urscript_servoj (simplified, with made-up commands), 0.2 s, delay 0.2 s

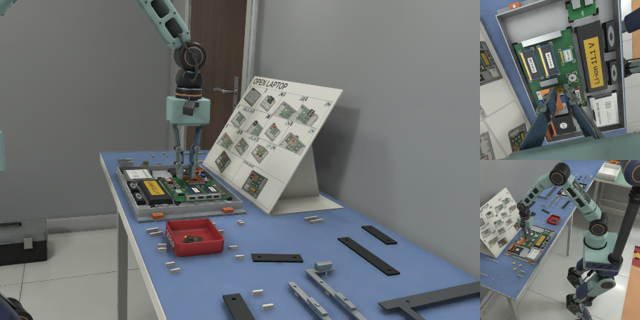R joints 10 37 -6 105 6 38 89, 503 -120 43, 1 0 -100, -95 31 -1, 18. Torso joints 363. Base. Camera -89 -987 329, 65 73 -23, 76 -65 7
servoj([0.1711, 0.6468, -0.0984, 1.8314, 0.0973, 0.6626, 1.5546])
rq_move(222)
set_torso([0.363])
set_base([0.000, 0.000, 0.0000])

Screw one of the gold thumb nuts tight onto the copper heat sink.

servoj([0.1712, 0.6467, -0.0994, 1.8320, 0.0974, 0.6622, 1.5581])
rq_move(202)
set_base([0.000, 0.000, -0.0001])
